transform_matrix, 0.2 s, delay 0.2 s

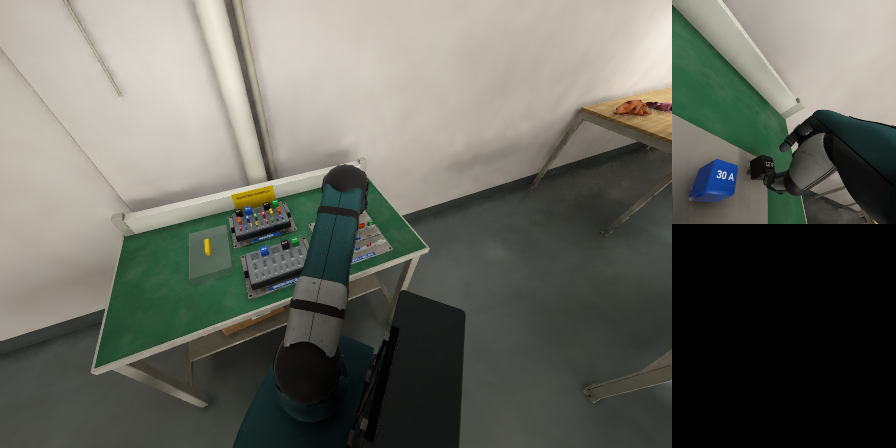R 189 -719 865, -10 -35 -93, 37 -88 29, 23, tips 15 20 124, 16 73 125, 6 44 74. Base. Head -68 46. Camera -29 98 1618, 26 -64 -72, -93 -38 0
matrix: 0.925 0.367 -0.102 0.189 0.312 -0.884 -0.348 -0.719 -0.218 0.290 -0.932 0.865; gripper: 0.023; thumb: 0.015 0.020 0.124; index: 0.016 0.073 0.125; middle: 0.006 0.044 0.074
base: 0.000 0.000 0.000
head: -1.184 0.804

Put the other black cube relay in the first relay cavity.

matrix: 0.636 0.700 -0.326 0.191 0.528 -0.702 -0.477 -0.718 -0.563 0.132 -0.816 0.868; thumb: 0.016 0.020 0.124; index: 0.015 0.073 0.125
head: -1.182 0.804
